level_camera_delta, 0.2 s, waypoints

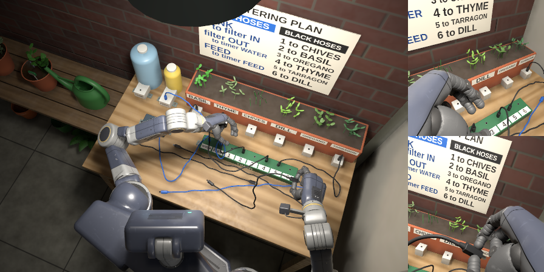R 270 1131 373, -23 84 48, 42 -36 83, 2, tips 18 34 106, 19 57 107, 6 45 63, -10 42 56, -22 42 51. L 74 1214 560, 50 79 -36, -58 0 -81, 28, tips 15 -25 124, 24 -68 125, 6 -69 125, -10 -40 66, -22 -39 60. Base. Camera 2372, -1 91 42, 100 2 0

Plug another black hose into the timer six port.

R509543495496496514498t501508496i501495497m500500500r500500500l501499501 L530507460496495493501t500500500i500499500m500500500r500499500l501500500 B500500500
